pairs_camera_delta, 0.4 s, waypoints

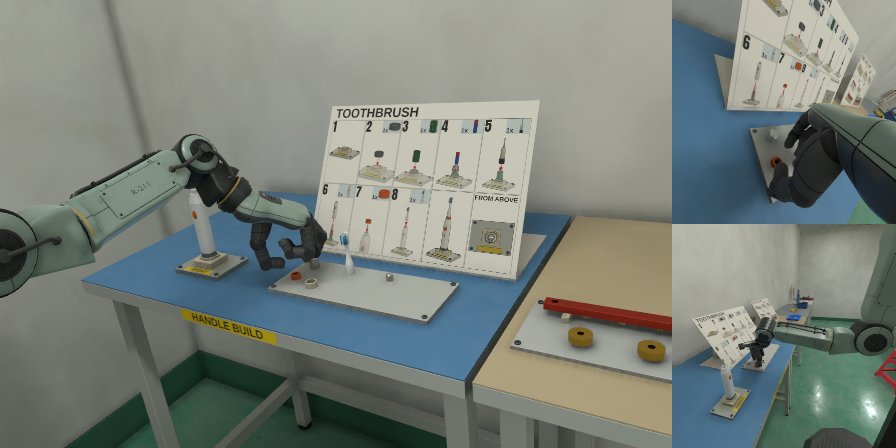R -74 76 999, 18 91 36, 97 -23 9, 16, tips 22 32 129, 23 81 130, 8 53 89, -13 48 80. Camera 445, -13 -93 -35

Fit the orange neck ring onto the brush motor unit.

position x=+3 y=+16 z=+4 rotation rx=+0.0 ry=+1.3 rz=+0.3 grip=+1 thumb thumb_x=+0 thumb_y=+1 thumb_z=+0 index index_x=+0 index_y=+0 index_z=+0 middle middle_x=+0 middle_y=+0 middle_z=+1 ring ring_x=+0 ring_y=+0 ring_z=+0
